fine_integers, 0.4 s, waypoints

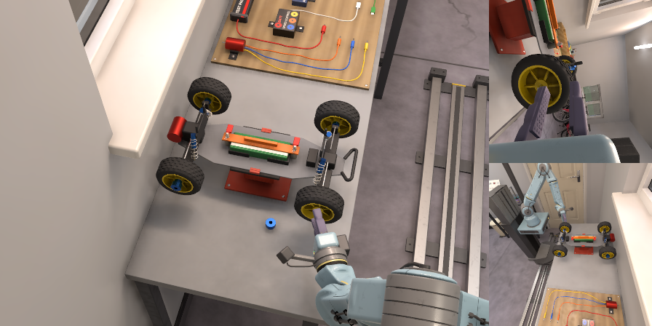R 483 -165 183, 40 -92 -1, 0 -1 100, 29. Base. Camera 473 459 1301, 14 -54 -83, -97 -23 -2
48312,-16512,18320,15558,3246,3226,2872,0,0,0

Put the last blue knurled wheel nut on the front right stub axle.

51553,-16108,17671,16902,1512,4797,3339,0,11,4
